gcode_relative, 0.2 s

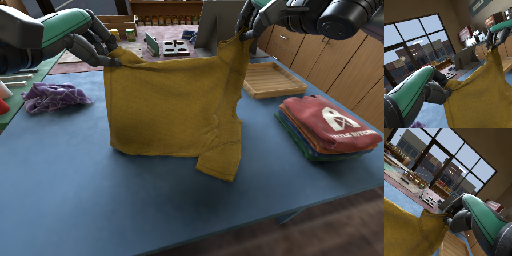R 638 -183 258, 60 15 -79, 76 20 62, 0, tips 15 43 122, 21 55 125, 4 54 124, -13 51 121, -28 52 109. L 545 104 237, 48 -41 -78, -79 18 -58, 0, tips 14 -45 122, 22 -53 126, 4 -54 124, -13 -49 122, -27 -51 109. Base. Head -6 30. Camera 206 -9 377, 70 -9 -71, -10 -99 3

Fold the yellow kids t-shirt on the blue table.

T1 G91 G1 X-6.8 Y6.9 Z-0.3 A0.0 B0.0 C0.5 S0.0
T2 G91 G1 X-9.2 Y4.5 Z-0.3 A0.4 B-0.2 C0.5 S0.0
M100 (base) 8.9 -1.0 -0.4
